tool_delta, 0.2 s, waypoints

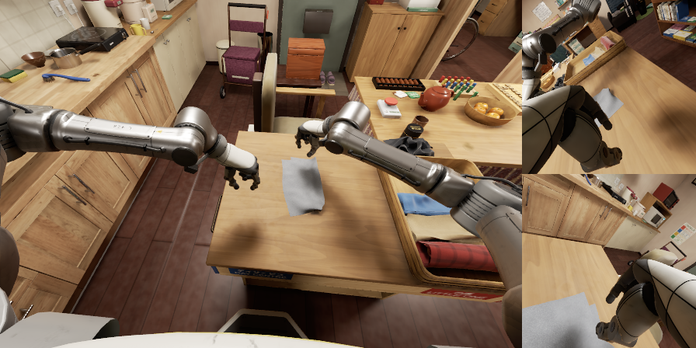R 159 545 559, -4 100 5, -58 -6 81, 20, tips 15 26 134, 16 76 135, 7 47 80, -11 44 71. L -50 516 372, 0 100 0, -100 0 3, 18, tips 15 -27 134, 16 -75 136, 7 -46 80, -11 -44 71. Base. Camera 638, 0 78 63, 100 0 0

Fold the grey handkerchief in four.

R510504503502499518499t500499500i500500500m500500500r500500500 L499519500500500499499t500500500i500500500m500500500r500500500 B500500500
